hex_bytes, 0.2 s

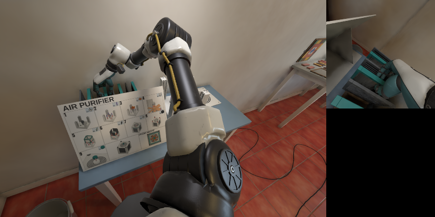R -266 439 531, 0 100 0, -91 0 -41, 22, tips 15 28 125, 24 66 125, 6 66 125, -10 40 66, -21 39 60. Base. Head -64 42. Camera 610, 6 70 71, 100 -9 0

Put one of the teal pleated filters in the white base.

7FC804802800800800C38800800800800800800800800800800800800800800800800800800800800
